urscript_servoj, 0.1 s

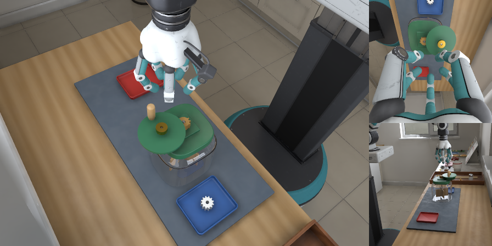R joints 5 35 90 0 55 50, 648 -49 329, 0 0 -100, 58 -81 0, 47, tips 0 -37 146, 28 -9 147, 17 24 147, -17 24 147, -28 -9 147. Torso joints 826. Base. Camera 874 262 766, -37 -42 -83, -80 60 6
servoj([0.0838, 0.6082, 1.5708, -0.0032, 0.9615, 0.8680])
rq_move(179)
set_thumb([0.000, -0.037, 0.146])
set_index([0.028, -0.009, 0.147])
set_middle([0.017, 0.024, 0.147])
set_ring([-0.017, 0.024, 0.147])
set_little([-0.028, -0.009, 0.147])
set_torso([0.826])
set_base([0.000, 0.000, 0.0000])

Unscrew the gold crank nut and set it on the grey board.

servoj([0.0653, 0.6545, 1.4988, -0.0033, 0.9891, 1.1831])
rq_move(190)
set_thumb([0.000, -0.031, 0.146])
set_index([0.027, -0.009, 0.147])
set_middle([0.016, 0.023, 0.147])
set_ring([-0.016, 0.023, 0.147])
set_little([-0.027, -0.009, 0.147])
set_base([0.000, 0.000, -0.0001])
